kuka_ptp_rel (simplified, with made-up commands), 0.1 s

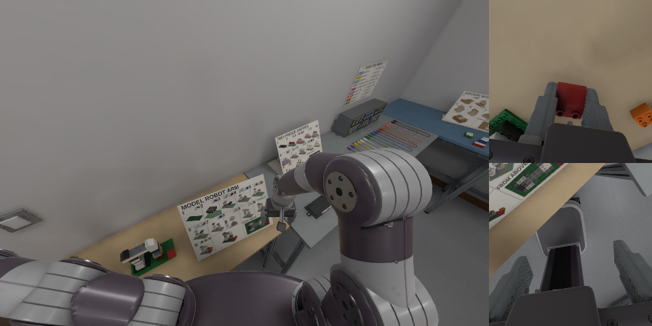R joints -13 -1 27 122 0 32 13, 325 -128 268, 0 0 -100, 0 -100 0, 94. L joints 83 58 10 86 11 27 65, 134 626 77, 8 -3 -100, 38 93 1, 31. Torso joints 842. Base. Camera 23 2 872, 72 -1 -69, -1 -100 0

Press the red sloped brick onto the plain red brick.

L: PTP_REL {A1 -0.19, A2 -1.55, A3 0.64, A4 1.60, A5 -0.03, A6 -0.53, A7 -3.95}
L: GRIP(22.4)
